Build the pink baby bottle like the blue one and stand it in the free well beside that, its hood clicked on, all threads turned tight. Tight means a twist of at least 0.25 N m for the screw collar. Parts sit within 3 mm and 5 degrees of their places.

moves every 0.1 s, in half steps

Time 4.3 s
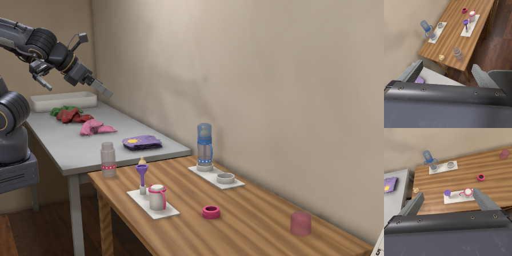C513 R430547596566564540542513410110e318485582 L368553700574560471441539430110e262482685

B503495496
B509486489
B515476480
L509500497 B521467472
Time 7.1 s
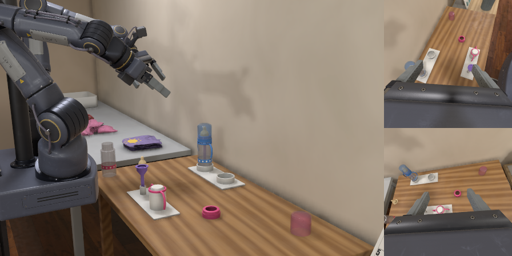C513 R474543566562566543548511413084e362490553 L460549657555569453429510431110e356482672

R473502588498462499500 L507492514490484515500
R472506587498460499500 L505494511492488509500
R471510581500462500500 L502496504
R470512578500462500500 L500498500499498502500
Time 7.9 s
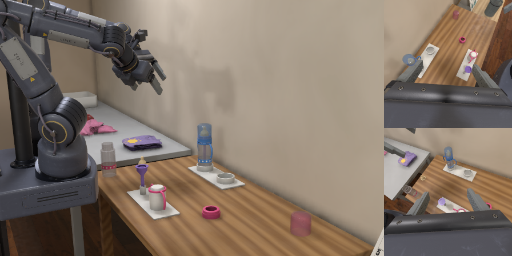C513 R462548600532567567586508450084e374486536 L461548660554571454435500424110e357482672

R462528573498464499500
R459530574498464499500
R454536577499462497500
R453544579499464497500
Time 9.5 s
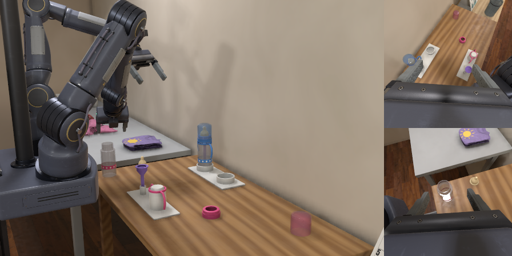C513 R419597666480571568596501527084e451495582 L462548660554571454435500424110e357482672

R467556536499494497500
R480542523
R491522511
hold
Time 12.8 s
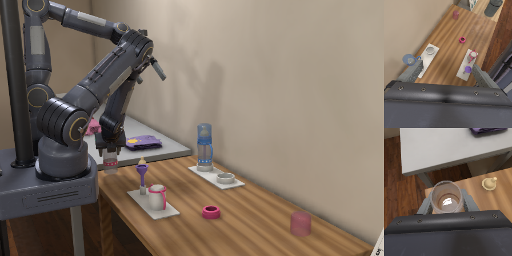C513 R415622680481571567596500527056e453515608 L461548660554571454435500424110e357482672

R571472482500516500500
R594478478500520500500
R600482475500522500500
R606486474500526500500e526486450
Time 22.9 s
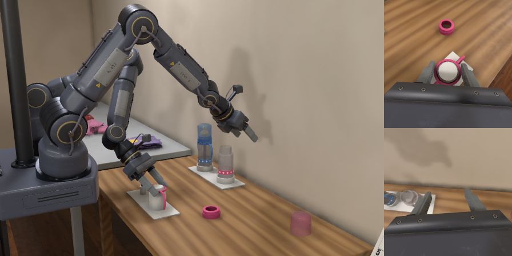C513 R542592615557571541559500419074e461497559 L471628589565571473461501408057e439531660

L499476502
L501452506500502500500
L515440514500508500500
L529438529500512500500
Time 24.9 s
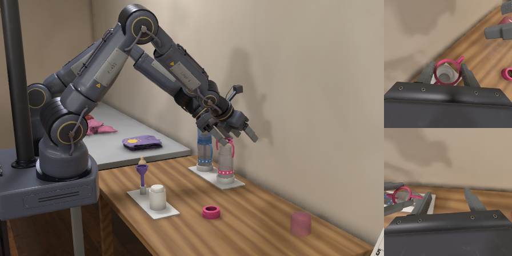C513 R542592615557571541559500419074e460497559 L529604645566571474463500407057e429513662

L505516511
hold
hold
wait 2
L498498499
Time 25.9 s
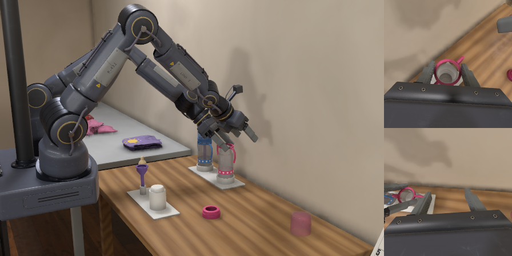C513 R542592615557571541559500419074e460497559 L530610646567570475465500406057e431517664

L494526501
L496528499
L496524499
hold
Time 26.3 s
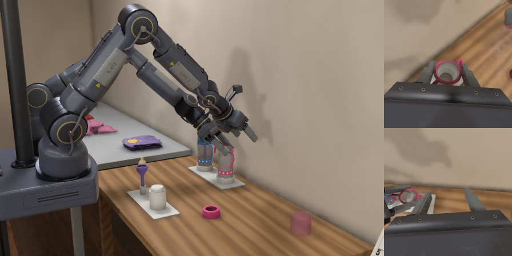C513 R542592615557571541559500419074e460497559 L530613646567570475464500407058e432520667

hold
hold
L497502501
L497496501499500497500
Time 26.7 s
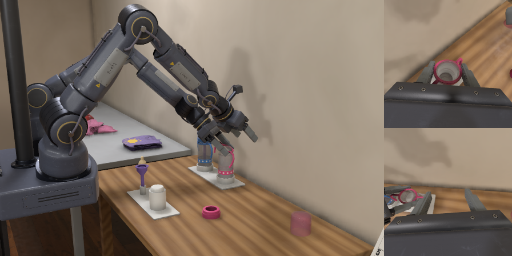C513 R542592615557571541559500419074e460497559 L530613646567570475464500407057e432521667

L498492499497502491500
L498490499493504486500
L498490499490504482500
L498492499488504478500
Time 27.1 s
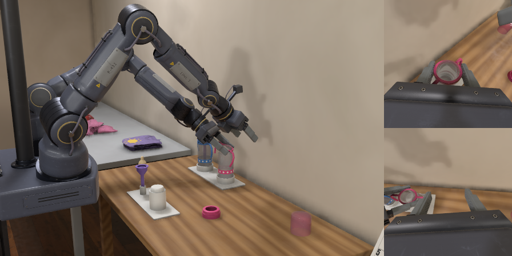C513 R542592615557571541559500419074e460497559 L530612646573561469462499407057e429527682

L498492499488504475500
L500490500488502475500
L500490500488502475500
L500492500488504478500
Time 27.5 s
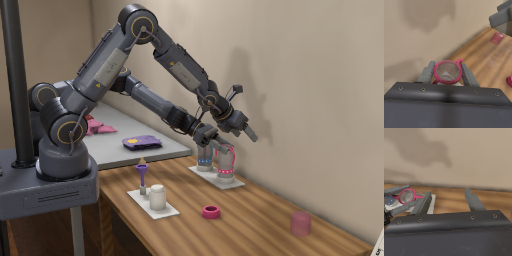C513 R542592615557571541559500419074e460497559 L530611646582544463460498408057e422550703

L500496500493502486500
hold
L498498496
hold
hold
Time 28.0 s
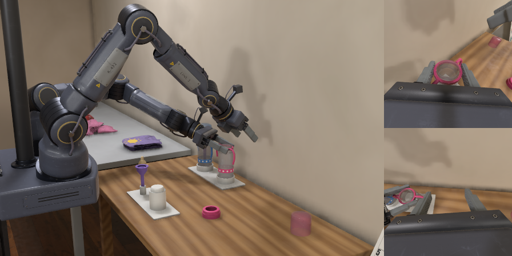C513 R542592615557571541559500419074e460497559 L531611646583540462459497409057e419559707

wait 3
L498498496
hold
L498496499
hold
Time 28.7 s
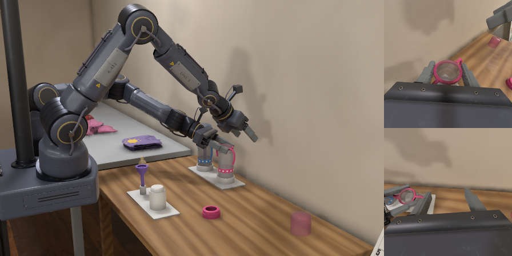C513 R542592615557571541559500419074e460497559 L531611646583540462459498409057e419559706

L498502499
L498510499
L500516500
L500518500
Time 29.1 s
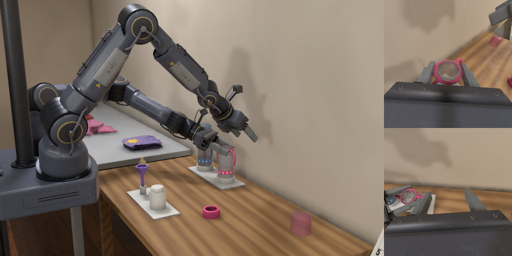C513 R542592615557571541559500419074e460497559 L531613646583540462459498409057e420561706

L498514499
L498504499
hold
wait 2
L497502501500500500513
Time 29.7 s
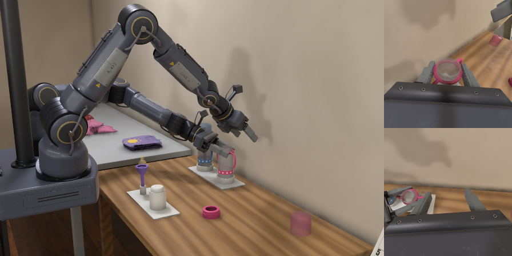C513 R542592615557571541559500419074e460497559 L531614646583540462459497409057e420563706

hold
hold
hold
hold
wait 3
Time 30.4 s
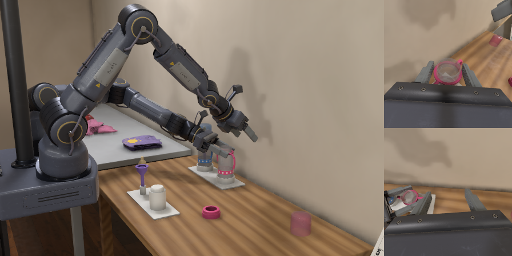C513 R542592615557571541559500419074e460497559 L531615646583540462459497409069e419563706

hold
hold
hold
hold
R475502512502504497492 L478484507
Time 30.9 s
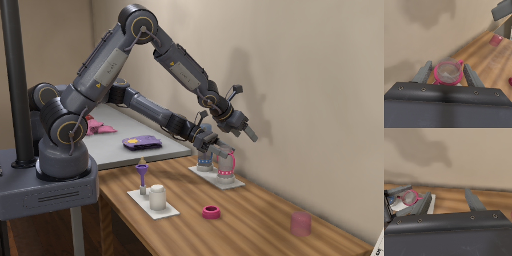C513 R542592615557571541559500419074e460497559 L531615646583540462459497409070e419563706

R449504526505506492500 L459466516
R427504538508508488500 L445456521502498501500
R412508543509512487500e479488539 L435452522502498504484
R405510538510514485500e478490552 L423454523501496506500
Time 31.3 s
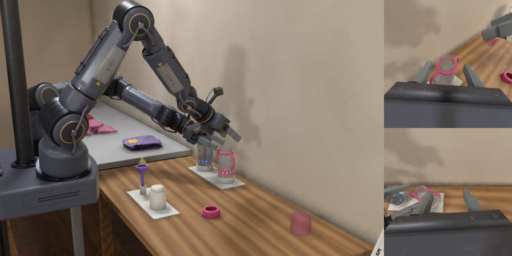C513 R528593623565564541553500415066e456494564 L520606650583541463460498408070e410554713

R401510533508514484500e481496554 L413456524503494507500
R399510527507516486500e479502561 L403462527504492508500
R399510520506518487500e475504567 L401470531504490508500
R397510514504520493500e468504570 L400478535503490509500
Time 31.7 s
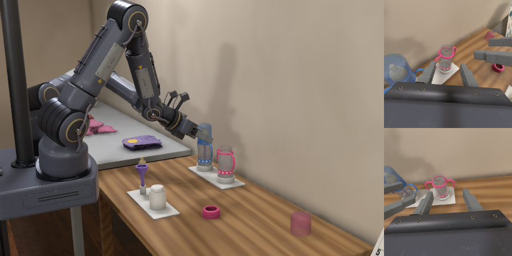C513 R505596629576554536542500409066e451493577 L499598656583546470466498406054e394541720

R397512507501520498500e462502566 L403488539504490512500
R394514497498520503500e455500557 L402496543506490513500
R393516492496518509500e453496546 L402504548504488512500
R392518486495518516500 L404514552504488512500
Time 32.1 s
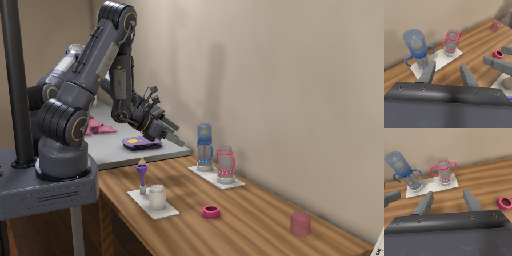C513 R483599630579556524529500404066e441493589 L478597666581555478475499403054e375529721

R391520481494518520500 L407522554505488515500
R394520476496514521500 L414530554505488515500
R397520471496514521500 L417536558504488512500
R408522468497512519500 L421542558502488511500
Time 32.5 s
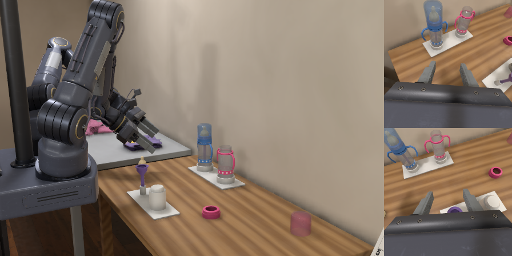C513 R459603625573568512517500401066e433491593 L458604679577563487484500401054e358523720

R422524470499510516500 L423550562502488511500
R457522479500506512500 L433556559502492511500
R483520489 L437562559502492511500
R497512493 L448562557502492508500
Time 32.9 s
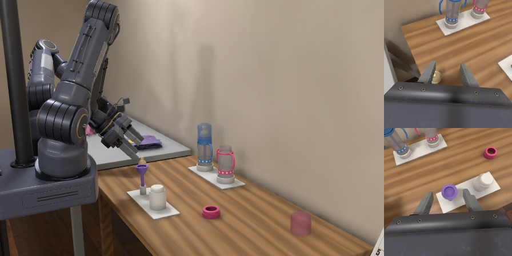C513 R448608621567573509513500401066e430492597 L443616693572569494491500400054e345526719

L456564552502494508500
L475550534501496506500
L495534516501496503500
L501518506
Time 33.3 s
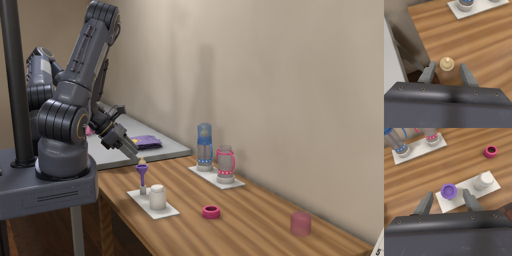C513 R448609621567574508513500401066e430493597 L437628701569572496495500400054e341534722

hold
L499498497
hold
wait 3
R502500497 L501498496
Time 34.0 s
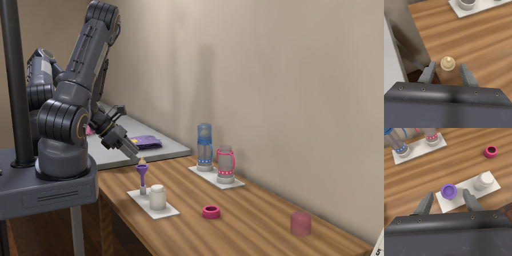C513 R448609621567574509513500401066e430493597 L437628702569572497495500400054e341534722

hold
hold
hold
R511514498
R524530499499502502500
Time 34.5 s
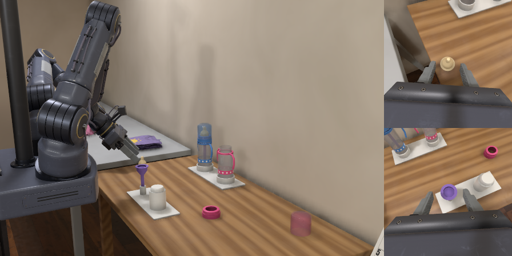C513 R449610620567574509513500401066e431494598 L437628701569572497495500400054e341534722

R528534501
R523530501
R517526499
R516520498503500499475
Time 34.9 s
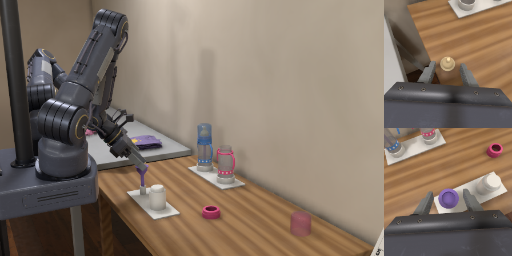C513 R455617621567574507512499401066e435499604 L438628701569572497495500400054e341534722

R510512499
R504504498500498500500
hold
R499500497500500500500
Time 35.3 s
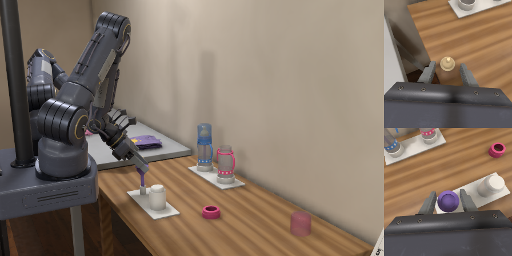C513 R456619621567574508512500401045e437501605 L437628701569572497495500400054e341534722

hold
hold
hold
hold
R499474497
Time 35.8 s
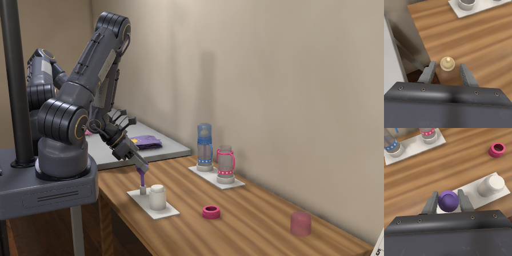C513 R456619621567574508512500401043e437501605 L437628701569572497495500400054e341534722

R501448498
R507438500
R518438505500504500500
R543436514500506500500
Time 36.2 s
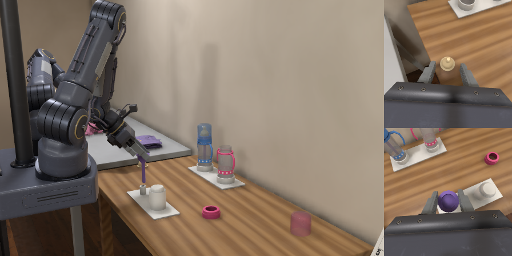C513 R458608622567574508512500401043e435491591 L437628701569572497495500400054e341534722

R569438522500506500500
R583442526500506500500
R587446528
R590450530
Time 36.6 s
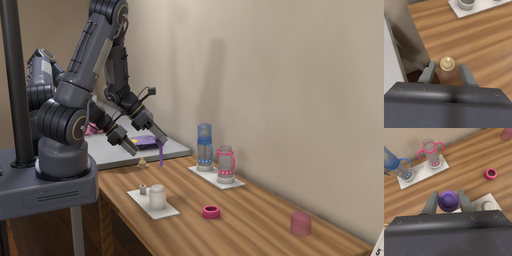C513 R476594628566575504507500400043e439487579 L438628701569572497495500400054e341534722

R591456533501494498500
R592460534501482498500
R592464534500474500500
R590468535500468500500
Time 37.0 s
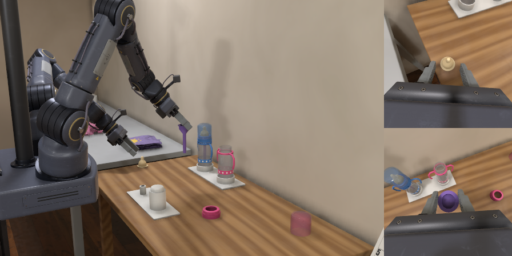C513 R496585636565575512518500402043e445488573 L438628701569572497495500400054e341534722

R588472537501464498500
R584476536501464498500
R584482536500462500500
R586488537500464500500
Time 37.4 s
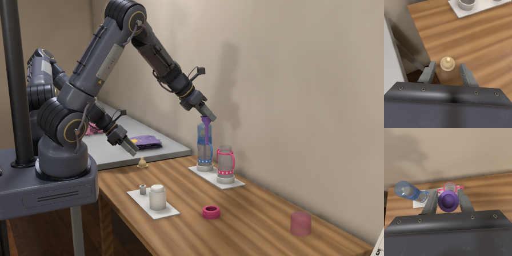C513 R516580644560575529544499410043e453492568 L437628701569572497495500400054e341534722

R581496534501468498500
R558506524501474498500
R533514515502484501500
R513510506500492500500
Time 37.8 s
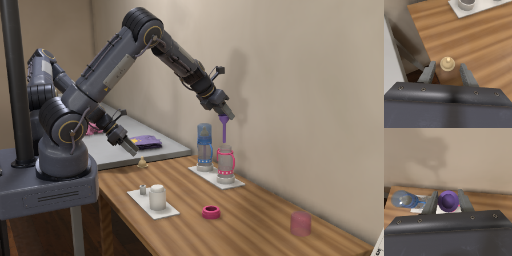C513 R530581650554575539559500420043e464500566 L438628701569572497495500400054e341534722

hold
R497498498501500498500
hold
hold
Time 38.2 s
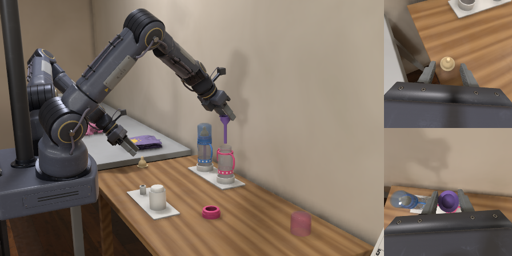C513 R530582650554574540560499420043e464501567 L437628701569572497495500400054e341534722

R498522499
R498546499
R498558499
R499564497
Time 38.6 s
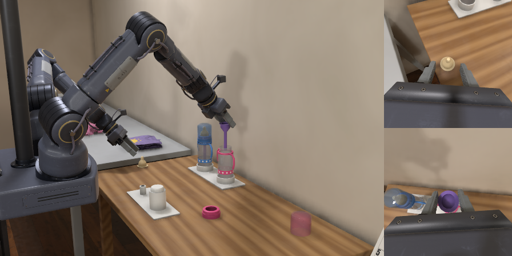C513 R530591650554574540560499420043e465503571 L438628701569572497495500400054e341534722

R498560499
R497554498
R498548496
R498542496
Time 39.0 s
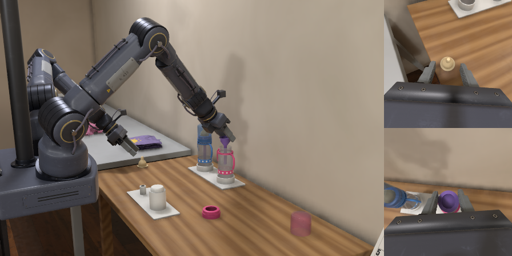C513 R530603650554574540560499420043e466507578 L438628701569572497495500400054e341534722

R499534497e501514527
R499528497502500501517e500514522
R498520496
R495520497 L501498498
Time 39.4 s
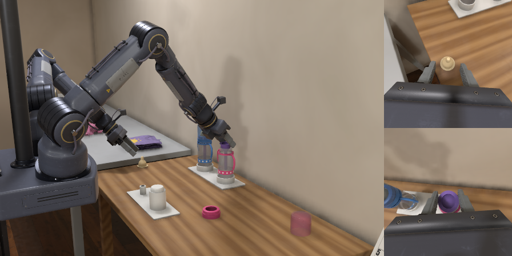C513 R530607650554574541560500420043e466508582 L437628701569572497495500400054e341534722

hold
R498516496
hold
hold
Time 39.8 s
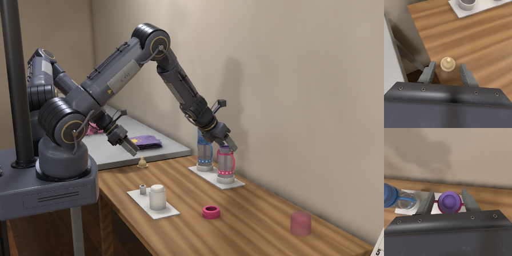C513 R530610651553574540560500420060e467510583 L438628702569572497495500400054e341534722

R498496496500500500500
hold
hold
L512516496
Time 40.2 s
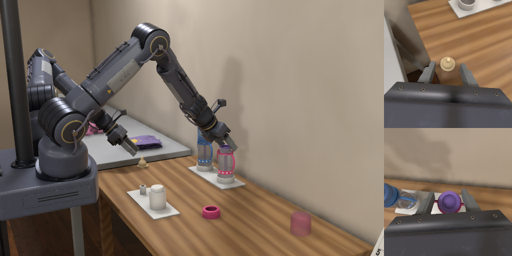C513 R530610650553575540560500420060e467510583 L438628702569572497495500400054e341534722

R497498498 L525534495
L528540497
L524534497
L519528496
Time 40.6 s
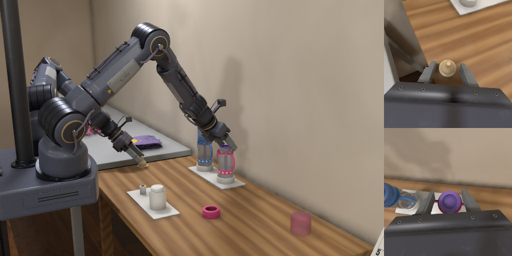C513 R530610650553575540560500420060e466509583 L443636701569572497495500400054e346544726

L517522497500500500476
L511514498
hold
L499500497
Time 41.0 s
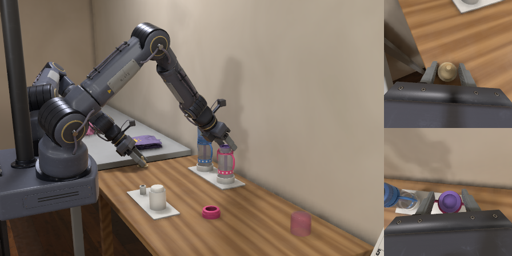C513 R530610650553575540560500420060e466509583 L446640701569572497495500400040e349549727

hold
hold
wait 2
R490480489 L502472494
R479460481 L509446487
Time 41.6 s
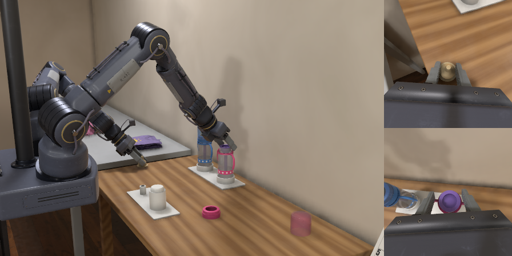C513 R529608650553575540560500420060e466508582 L446638701569572497495500400033e349546727

R473452475500498500500 L524430468
R474460471498496503518 L538424449
R476482453495492508500 L551432438
R477504432491488511500 L560438434
